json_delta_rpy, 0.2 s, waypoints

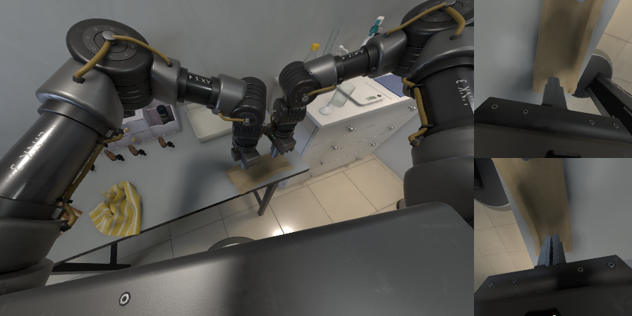R 451 -224 64, 1 0 -100, 97 24 1, 3. L 419 -99 63, 0 0 -100, -97 -24 0, 0. Base. Head -11 55. Camera 121 -13 563, 56 -11 -82, -19 -98 0

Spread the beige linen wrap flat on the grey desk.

{"right": {"position": {"x": 10.9, "y": -20.3, "z": -2.4}, "grip": 0.34}, "left": {"position": {"x": 1.7, "y": 19.8, "z": -1.5}, "grip": 0.36}, "base": {"forward": 0.2, "left": 0.0, "turn_left": 0.0}}
